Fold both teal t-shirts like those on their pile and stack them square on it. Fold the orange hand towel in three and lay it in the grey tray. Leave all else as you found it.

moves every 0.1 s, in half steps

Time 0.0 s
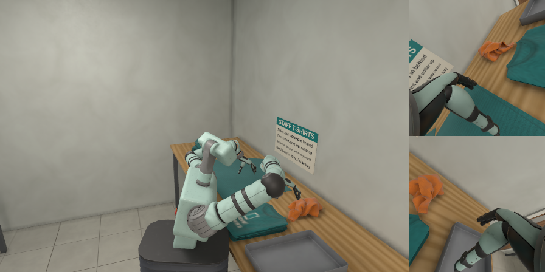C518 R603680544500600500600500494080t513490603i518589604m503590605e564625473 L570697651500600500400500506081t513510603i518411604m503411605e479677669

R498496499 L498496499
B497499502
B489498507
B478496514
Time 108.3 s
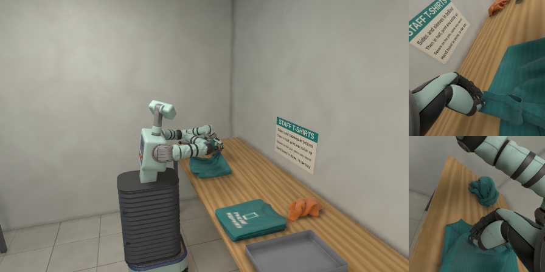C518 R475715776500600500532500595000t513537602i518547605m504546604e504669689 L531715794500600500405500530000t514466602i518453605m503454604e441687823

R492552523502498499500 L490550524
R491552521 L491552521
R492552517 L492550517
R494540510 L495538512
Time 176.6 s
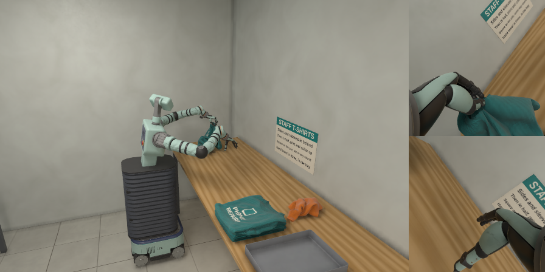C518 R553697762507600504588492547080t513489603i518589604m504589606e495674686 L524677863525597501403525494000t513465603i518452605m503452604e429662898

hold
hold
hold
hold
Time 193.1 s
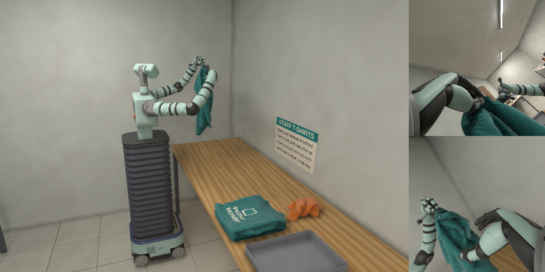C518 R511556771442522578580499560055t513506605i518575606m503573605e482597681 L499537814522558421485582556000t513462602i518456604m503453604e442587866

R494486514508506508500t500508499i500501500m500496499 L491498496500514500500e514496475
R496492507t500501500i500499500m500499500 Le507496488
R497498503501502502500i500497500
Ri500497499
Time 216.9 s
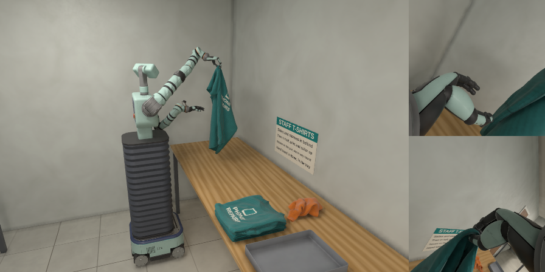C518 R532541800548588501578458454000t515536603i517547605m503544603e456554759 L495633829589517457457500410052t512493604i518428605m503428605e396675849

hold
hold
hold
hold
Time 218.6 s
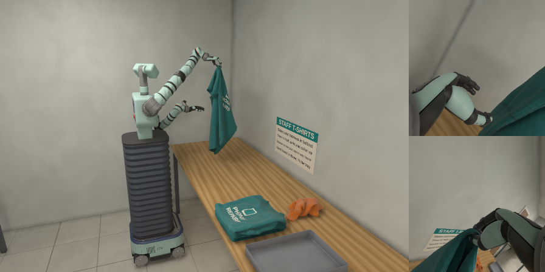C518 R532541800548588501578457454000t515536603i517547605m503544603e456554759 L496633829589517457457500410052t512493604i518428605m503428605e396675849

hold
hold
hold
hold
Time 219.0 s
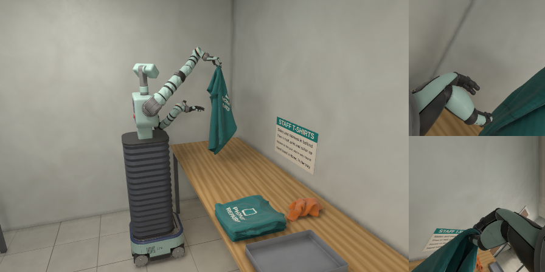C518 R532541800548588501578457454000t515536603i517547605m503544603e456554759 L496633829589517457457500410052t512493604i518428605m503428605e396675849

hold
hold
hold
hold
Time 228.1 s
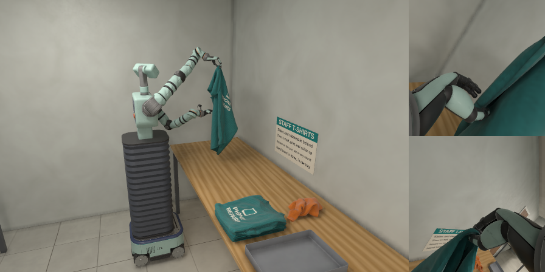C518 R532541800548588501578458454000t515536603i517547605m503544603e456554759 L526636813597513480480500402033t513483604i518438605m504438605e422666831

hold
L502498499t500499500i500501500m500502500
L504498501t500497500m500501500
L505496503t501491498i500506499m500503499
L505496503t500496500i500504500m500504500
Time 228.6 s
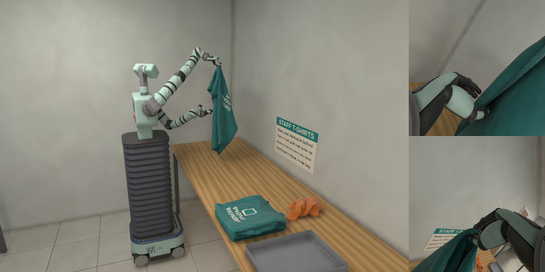C518 R532541800548588501578458454000t515536603i517547605m503544603e456554759 L527636814597513480480500402028t513480604i518440605m504439605e423665831

L505496503t500497501i500504501
L504496501i500502501m500504501
Lt500500501i500501500m499500500
Lt500491498i500506498m500503499
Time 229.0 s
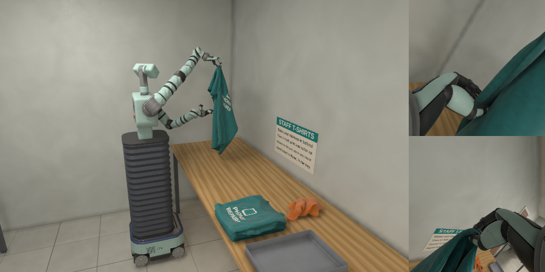C518 R532541800548588501578458454000t515536603i517547605m503544603e456554759 L528636814597513480480500402021t513478605i518444605m503444605e424664831

Lt500496500i500504500m500504500
Lt500495499i500503500m500502500
L498498501t500501501i500499501
Lt500497499i500502499m500501499
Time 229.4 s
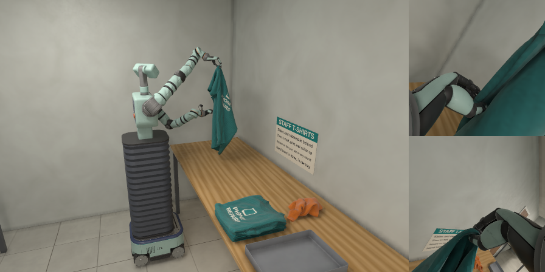C518 R532541800548588501578458454000t515536603i517547605m503544603e456554759 L528636814597513480480500402013t513472604i518447605m503446605e424664831

Lt501490497i500506498m500504499
L498496499t501486495i500509497m500505499
Lt501488496i499508498
Lt501488495i499508497m500504498
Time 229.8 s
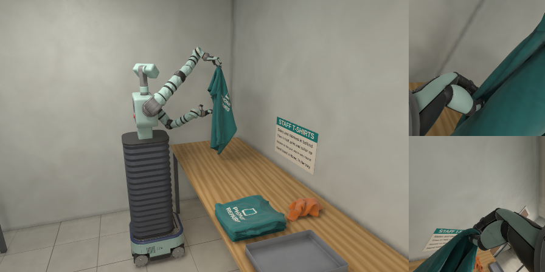C518 R532541800548588501578458454000t515536603i517547605m503544603e456554759 L528636815597513480480500402000t513463601i518453603m503450604e424664831

Li499509497m500504499
Lt502489496
L496496501t502490496m500503500
Lt502489495i500510496m501503499
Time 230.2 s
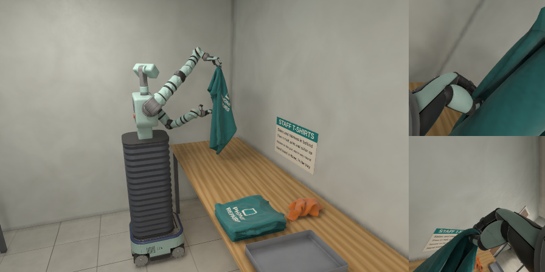C518 R532541800548588501578458454000t515536603i517547605m503544603e456554759 L528636815597513480480500402000t512461601i517453604m503453603e424664832

Lt502489495i500511496m501504499
hold
Lt502488495
Li499511496
Li499511495m500504498
Lt502487494i499512495
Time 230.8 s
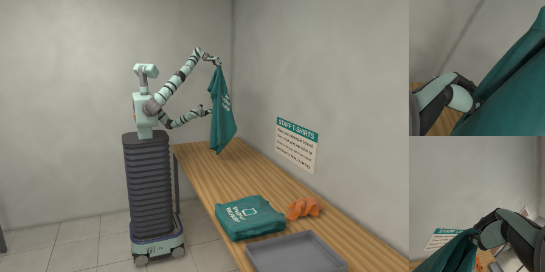C518 R532541800548588501578458454000t515536603i517547605m503544603e456554759 L528636815597513480480500402000t513462602i518453605m504454604e424665832

hold
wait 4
R498500492501496502500 L494492510503506503500e501498520
R499502480500490500500 L487486522505510509500e498498538
R501502465501482498500 L484480531508516512500
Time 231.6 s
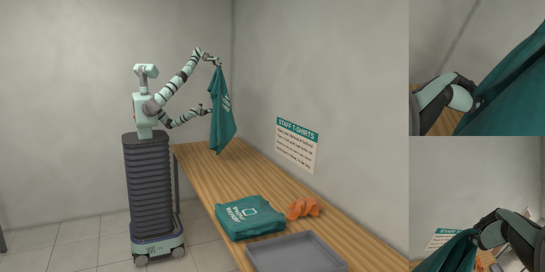C518 R532541799548588503580458457000t515536603i517547605m503544603e462555753 L527635818596517477476501403000t514462602i519454605m504454603e423664836

R504502455502476499500 L482474538510520514500
R504502455501476502500 L480468541511522516500
R499500459501476502500 L478464541513522515500
R496502464501478502500 L477462544514522515500e501474564
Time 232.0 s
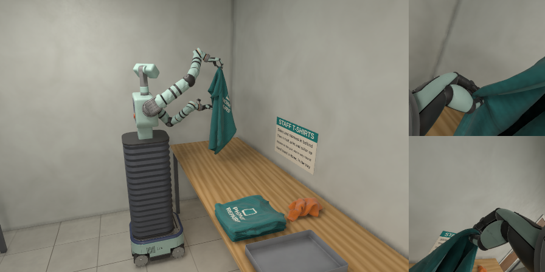C518 R534543790547587512586457472000t515536603i517547605m503543603e475559734 L523630826588530464461505408000t514461602i519454605m504454603e422662848

R497502468500478500500 L479462543514520515500e504468565
R500502471500478500500 L482460540514520513500
R502502470501480502500 L483458536516520512500
R502502470501482502500 L484454533518520512500
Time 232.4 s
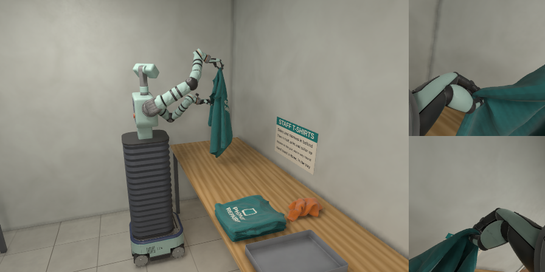C518 R534544784545587519589457486000t514536603i517547605m503543603e480563722 L519622835578544455446510416000t514461602i519453605m504454603e423655861

R500502471500482500500 L484448533518518512500
R499502473500482500500 L482444534518518512500
R499504473501482502500e511524472 L482444534519518509500
R497504476501482502500 L484442531519516509500
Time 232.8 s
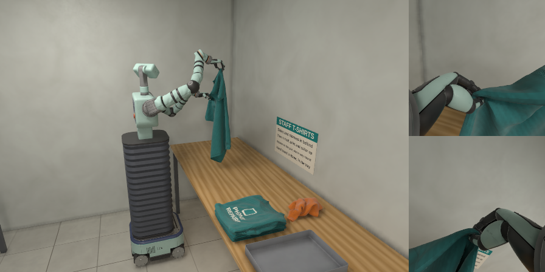C518 R535545778541587526591458499000t514536603i517547605m503543603e482568714 L515611843567556452434517427000t513461602i519453605m504454603e425644872

R498502478500484500500 L485440529519516509500
R500502479500486500500 L487436527521516507500
R500504479500486500500 L488436524520516505500
R499502480500486500500 L489436522520514505500
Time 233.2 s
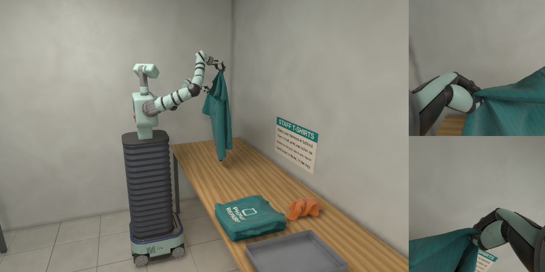C518 R536547774538587530590458510000t514536602i517547605m503543603e484572708 L512598849558567454425523439000t513461602i519453605m504454603e427631879

R499502480500486500500 L489438520520514505500
R499504482500486500500 L488438516522514504500
R499504482500488500500 L489436513522512504500
R499504482500488500500 L491434513521512502500
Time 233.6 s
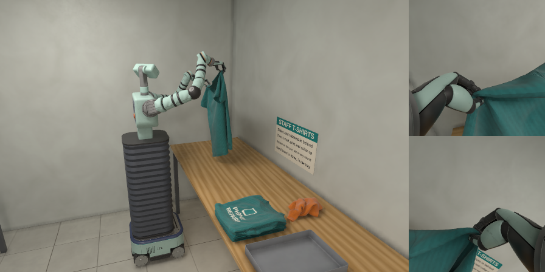C518 R536548770535588534588457519000t514536602i517546605m503543603e484575703 L510585853551577460418529451000t513461602i519453605m504454603e429617882

R500504484502488499500 L491434513521512502500
R500504484501490502500 L491434511521512502500
R498504484501490502500 L492432508521510500500
R498506486500490500500 L492432508522510498500
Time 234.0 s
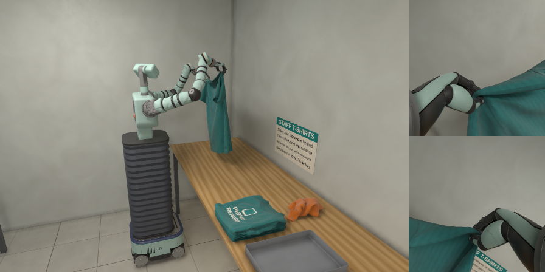C518 R536550767531587537587458526000t514536602i518546605m503543603e484578700 L509571856546583469413534464000t513461602i519453605m504454603e431603882

R498504486500490500500 L492430508522510498500
R498504486500490500500 L493430506522508498500
R499506488500492500500 L492432502520508497500
R498502492500494500500 L494446500516506498500
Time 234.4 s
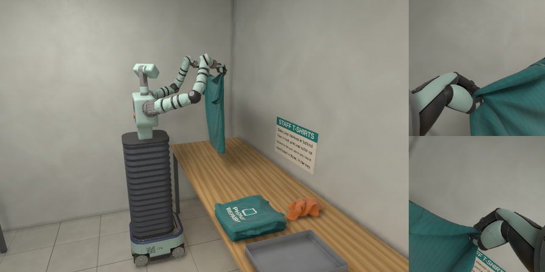C518 R537552765529587539585458533000t514536602i518546605m503543603e485581697 L508557858545587480411540477000t513461601i519453605m504454603e432590879

R498500494500496500500 L494464500512504497500
L496482499
L496492501
R496498501
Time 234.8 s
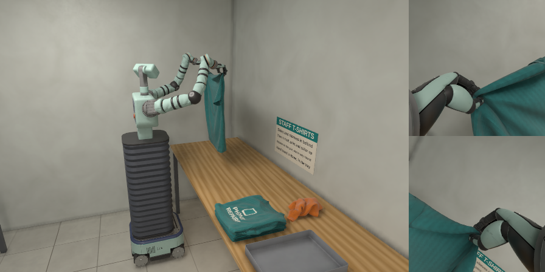C518 R537552764528587540584458534000t514536602i518546605m503543603e485581697 L508552858545588484411542481000t513461601i519453605m504454603e433587878

hold
hold
hold
hold
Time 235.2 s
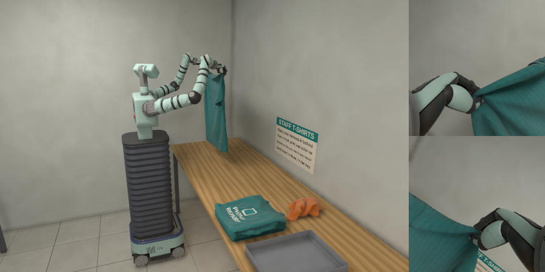C518 R537553764528587540584458534000t514536602i518546605m503543603e485581696 L508552859546588484412542481000t513461601i519453605m504454603e433587878

R496496499
hold
hold
hold
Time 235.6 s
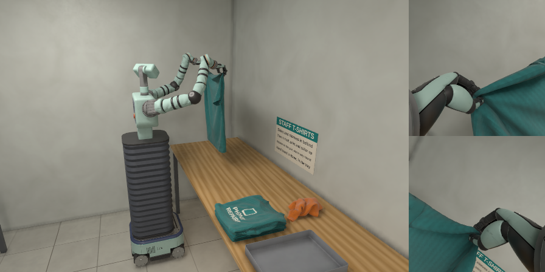C518 R537552764528587540584458534000t514536602i518546605m503543603e485581696 L508552859546588484412542481000t513461601i519453605m504454603e433587878

hold
R496496499
hold
hold
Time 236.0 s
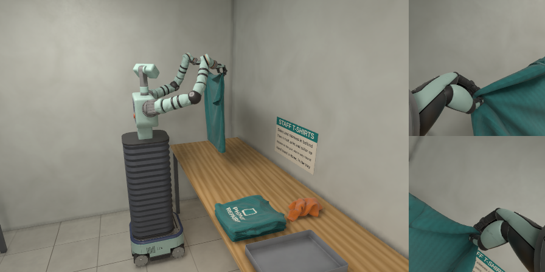C518 R537552764528587540584458534000t514536602i518546605m503543603e485581697 L508552859546588484412542481000t513461601i519453605m504454603e433587878

hold
hold
hold
hold
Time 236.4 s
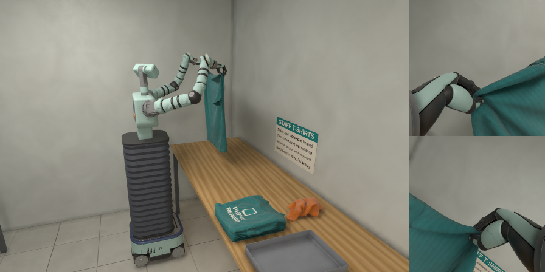C518 R537552764528587540584458534000t514536602i518546605m503543603e485581697 L508552859546588484412542481000t513461601i519453605m504454603e433587878

hold
hold
hold
hold
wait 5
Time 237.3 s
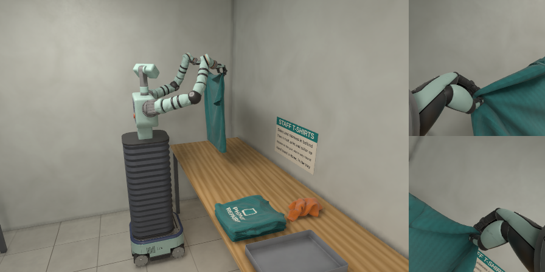C518 R537552764528587540584458534000t514536602i518546605m503543603e485581697 L508552859546588484412542481000t513461601i519453605m504454603e433587878

hold
hold
hold
hold
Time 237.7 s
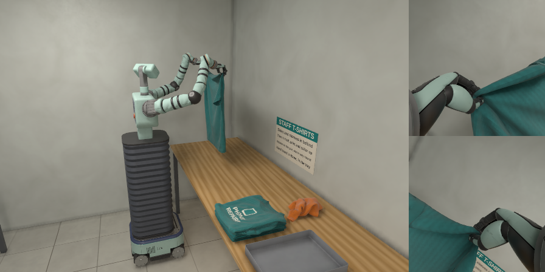C518 R537552764528587540584458534000t514536602i518546605m503543603e485581697 L508552859546588484412542481000t513461601i519453605m504454603e433587878

hold
hold
hold
hold
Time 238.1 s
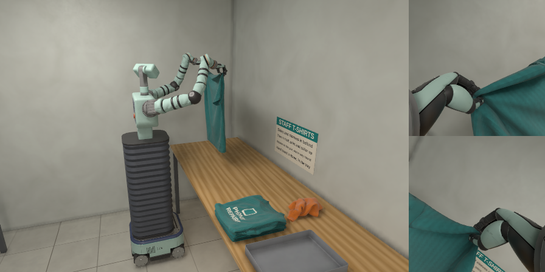C518 R537552764528587540584458534000t514536602i518546605m503543603e485581697 L508552859546588484412542481000t513461601i519453605m504454603e433587878

hold
hold
hold
hold
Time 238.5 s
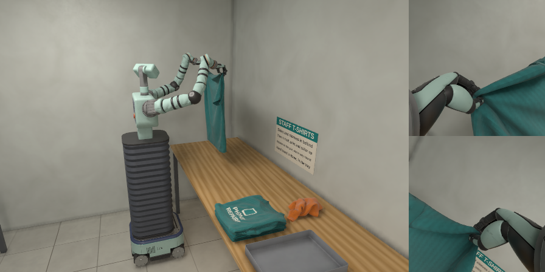C518 R537552764528587540584458534000t514536602i518546605m503543603e485581697 L508552859546588484412542481000t513461601i519453605m504454603e433587878

hold
hold
hold
hold
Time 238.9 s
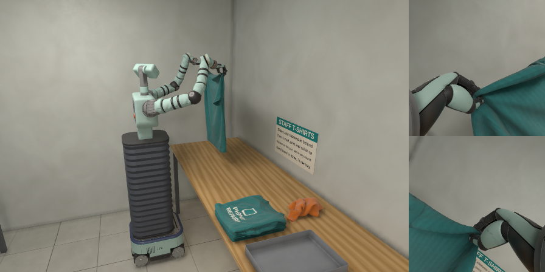C518 R537552764528587540584458534000t514536602i518546605m503543603e485581697 L508552859546588484412542481000t513461601i519453605m504454603e433587878

hold
hold
hold
hold
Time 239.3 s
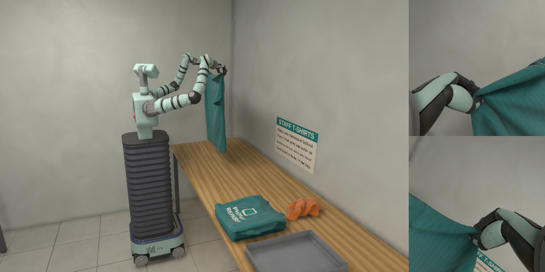C518 R537552764528587540584458534000t514536602i518546605m503543603e485581697 L508552859546588484412542481000t513461601i519453605m504454603e433587878

hold
hold
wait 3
B498496503
B495490509
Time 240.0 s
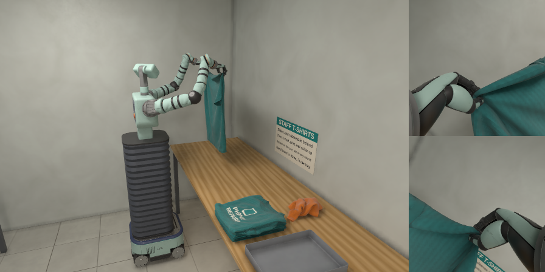C518 R537552765528588540584458534000t514536602i518546605m503543603e485581696 L508552859546588484412542480000t513461601i519453605m504454603e432587878

B493483514
B491476518
B488470523
B485465528
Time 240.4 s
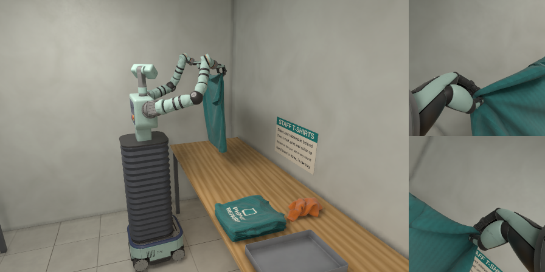C518 R536552761525588541581458540000t514536602i518546605m503543603e488581690 L500552853547588487413542474000t513461601i519453605m504454603e425586869

B483459533
B482454537
B480450540
B479446543
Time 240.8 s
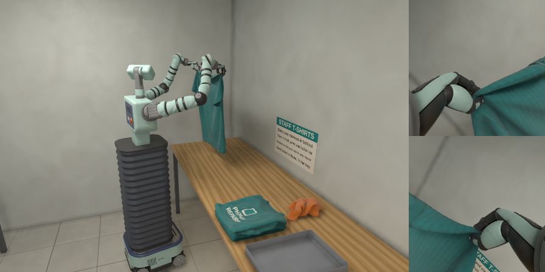C518 R534552756520588544576458549000t514536602i518546605m503543603e495581681 L488552844548587492417542464000t513461601i519453605m504454603e412587851

B478443546
B476440548
B475437550
B475436551
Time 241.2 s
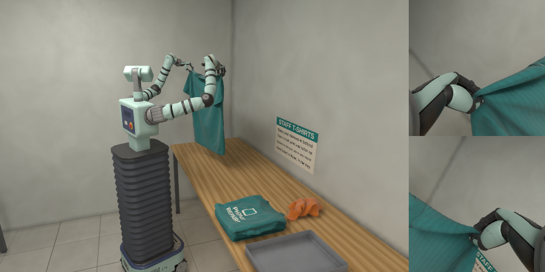C518 R533552749513587547568458560000t514536602i518546605m503543603e506581669 L474552828548587500423543452000t513461601i519453605m504454603e399587825

B475435551
B475434552
B475435552
B476436551
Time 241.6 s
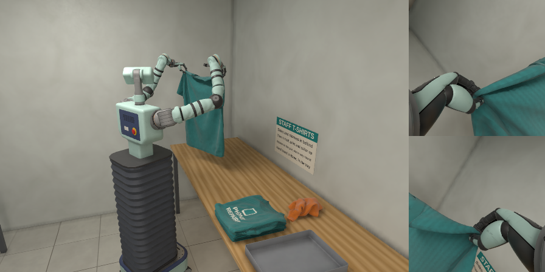C518 R534552741505587548557458570000t514536602i518546605m503543603e519581658 L463552809548588508432542440000t514461602i519453605m504454603e389587794

B476438549
B477440547
B478443545
B479447542
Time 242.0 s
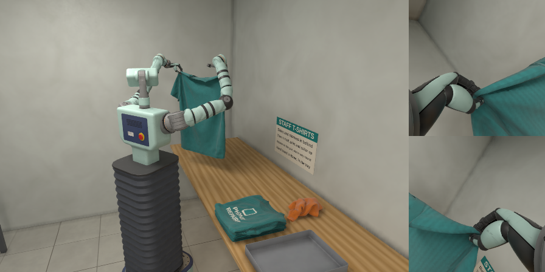C518 R536552733498587549546458578000t514536602i518546605m503543603e533581649 L456552791546588515441542431000t514461602i519453605m504454603e384587765

B480451539
B482456535
B485462531
B487467526
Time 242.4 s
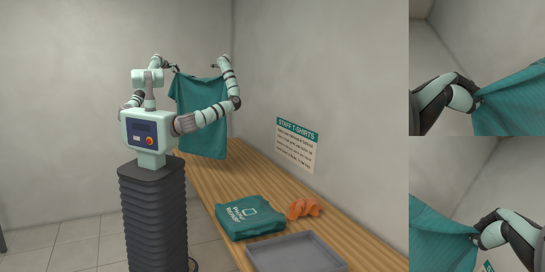C518 R538552728493587548538458582000t514536602i518546605m503543603e544581645 L452552777544588520449543425000t514461602i519453605m504454603e383587743

B489472522
B491479517
B494485512
B496492507
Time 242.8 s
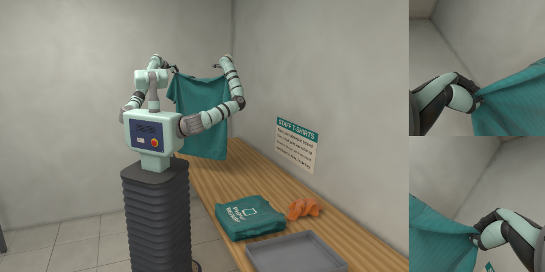C518 R539552726491587548534458584000t514536602i518546605m503543603e550581643 L451552771543588522452542423000t514461602i519453605m504454603e384587732

hold
hold
hold
hold
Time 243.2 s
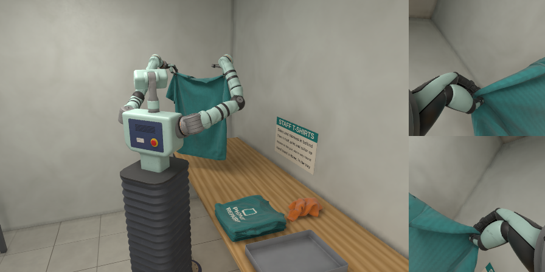C518 R537552727491588547534458584000t514536602i518546605m503543603e550581642 L449552772543588521453542423000t514461602i519453605m504454603e384587731

hold
hold
hold
hold
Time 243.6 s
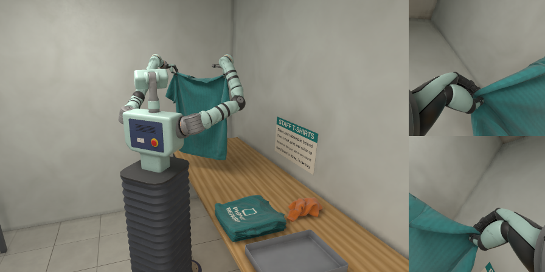C518 R538552727491587548534458584000t514536602i518546605m503543603e550581642 L450552771543588522452542423000t514461602i519453605m504454603e384587731

hold
hold
hold
hold
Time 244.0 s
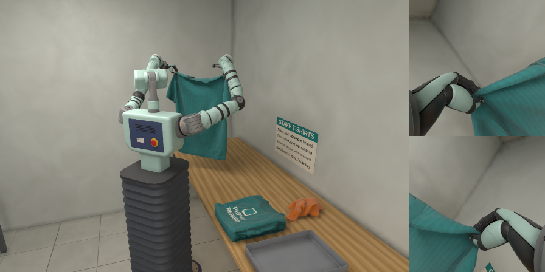C518 R538552727491587548534458584000t514536602i518546605m503543603e550581642 L450552772543588521452542423000t514461602i519453605m504454603e384587731

hold
hold
hold
hold
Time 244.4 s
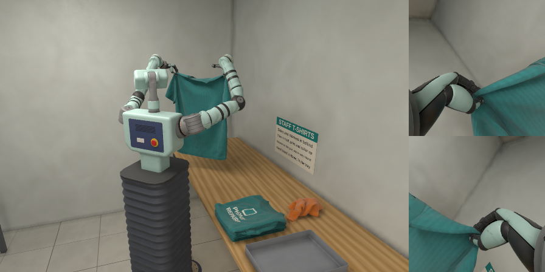C518 R538552727491587548534458584000t514536602i518546605m503543603e550581642 L450552771543588521452542423000t514461602i519453605m504454603e384587731

hold
hold
hold
hold
